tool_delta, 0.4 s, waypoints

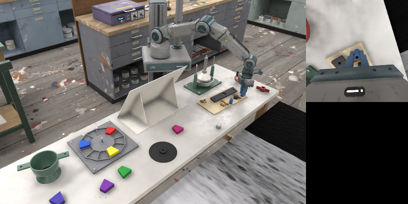R 591 918 1396, 0 100 0, 25 0 -97, 18. Base. Camera 952, 0 58 82, 100 0 0

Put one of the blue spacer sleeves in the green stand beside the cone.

R499497485500500500482 B500500500
